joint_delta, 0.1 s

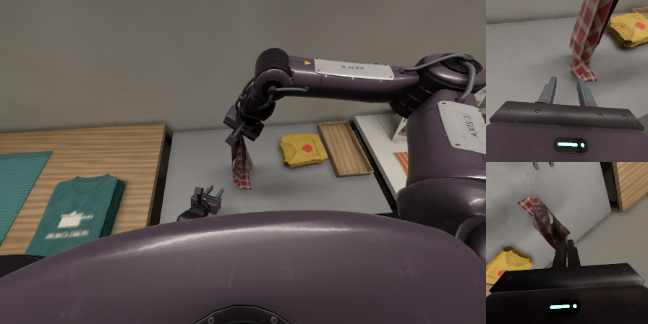R joints 89 32 -91 112 -71 -15 18, 474 -17 1151, 30 26 -92, 46 81 37, 3. L joints -37 17 -20 111 0 -17 4, 359 89 915, 72 -35 -60, -40 -91 5, 39. Torso joints 922. Base. Head -6 62. Camera 118 -8 1614, 47 -5 -88, -10 -100 0

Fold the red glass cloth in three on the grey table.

R499500500500501499499502 L514535469496532507525496
